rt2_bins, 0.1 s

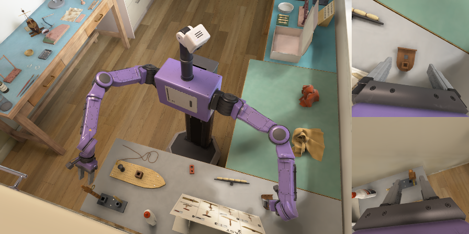R 733 -212 294, 58 3 -82, 5 -100 0, 48. L 334 659 70, -34 -12 -93, -44 89 5, 94. Base. Camera 768 409 1380, -43 -31 -85, -49 87 -7

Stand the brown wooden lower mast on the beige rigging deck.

0 128 128 128 128 128 128 125 129 128 128 127 128 129 0 128 128 128
